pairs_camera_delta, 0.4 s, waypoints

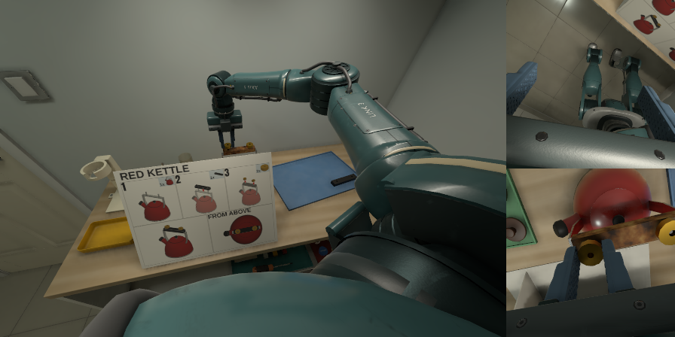R -95 -91 629, -1 73 69, 98 -12 14, 26. L -363 4 94, 0 73 68, 82 -39 41, 110. Base. Head -34 43. Camera 566, 0 -73 -68

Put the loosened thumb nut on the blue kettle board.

R: position x=+0 y=-3 z=-2 rotation rx=+0.0 ry=-15.7 rz=-14.7 grip=-10 | L: position x=+0 y=+0 z=+0
